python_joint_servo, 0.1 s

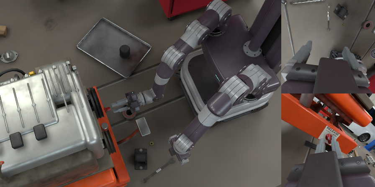R joints -26 90 -3 80 27 -78 -51, 655 -4 313, 100 0 0, 0 -70 71, 22. L joints 21 35 11 92 6 44 -21, 469 332 415, 0 -7 -100, 8 -99 7, 94. Torso joints 173. Camera 774 624 1923, -15 -37 -91, -94 34 2
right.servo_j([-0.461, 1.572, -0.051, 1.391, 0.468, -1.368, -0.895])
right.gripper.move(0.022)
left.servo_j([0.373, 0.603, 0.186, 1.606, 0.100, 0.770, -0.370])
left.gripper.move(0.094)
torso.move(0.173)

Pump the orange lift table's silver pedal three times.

right.servo_j([-0.511, 1.427, -0.022, 1.553, 0.565, -1.331, -0.831])
right.gripper.move(0.000)
